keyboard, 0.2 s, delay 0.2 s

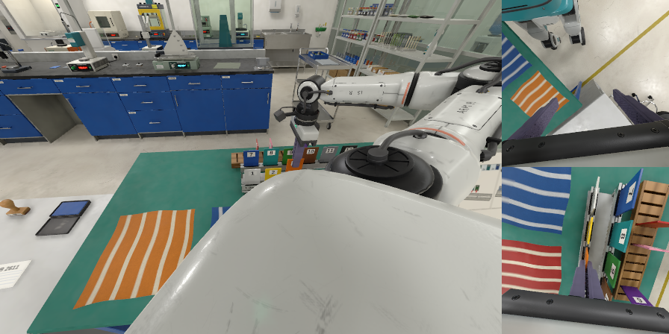R 162 418 488, 0 100 1, -8 -1 100, 3. L -377 212 -79, 0 100 0, -47 0 -88, 128. Base. Head -62 42. Camera 549, 0 67 74, 100 0 0

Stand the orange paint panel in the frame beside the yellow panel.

R> f5 x3
